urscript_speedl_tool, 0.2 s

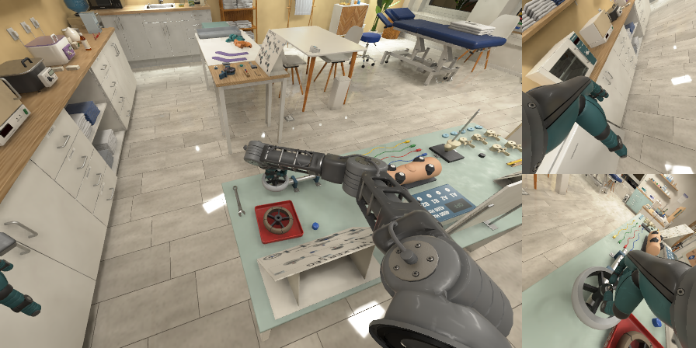R 65 672 608, 0 100 0, 88 0 48, 8, tips 17 30 106, 18 63 108, 6 43 71, -10 41 63. L -410 376 91, 0 100 0, 86 0 -51, 96, tips 15 12 123, 21 -106 124, 4 -106 125, -13 -107 122. Head -60 47. Camera 766, 0 73 68, 100 0 0

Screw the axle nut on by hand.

speedl(in_tool([0.008, 0.010, 0.004, -0.02, 0.00, -2.05]), a=5) # right
rq_move(234) # right
set_thumb([0.005, -0.001, 0.001]) # right
set_index([0.000, 0.000, 0.000]) # right
set_middle([0.004, 0.001, 0.006]) # right
set_ring([0.000, 0.000, 0.000]) # right
speedl(in_tool([0.000, 0.000, 0.000, 0.00, 0.00, 0.00]), a=5) # left
rq_move(0) # left
set_thumb([0.000, 0.000, 0.000]) # left
set_index([0.000, 0.000, 0.000]) # left
set_middle([0.000, 0.000, 0.000]) # left
set_ring([0.000, 0.000, 0.000]) # left
set_head([0.00, 0.00])
